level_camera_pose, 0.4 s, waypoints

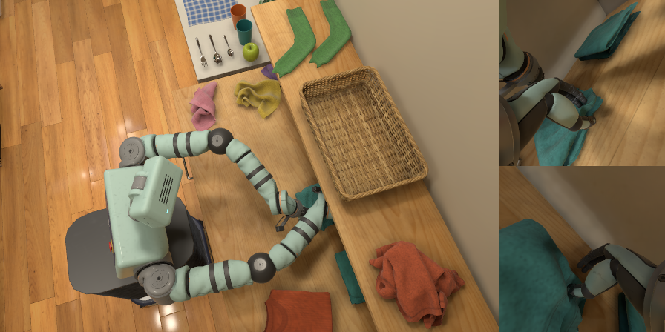R 306 1302 360, 4 100 2, 96 -5 28, 33, tips 12 16 104, 17 62 105, 3 62 105. L 179 1302 308, 14 99 -3, -99 14 10, 28, tips 13 -20 104, 17 -60 105, 3 -60 105. Base. Camera 2130, -3 93 38, 100 4 0
R576826340504600502596495528033t500500500i500500500m500500500 L545826327514599497401514510028t500500500i500500500m500500500 B500500500

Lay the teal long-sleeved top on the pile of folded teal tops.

R577819339505600502596494529033 L545823327514599497401514510027
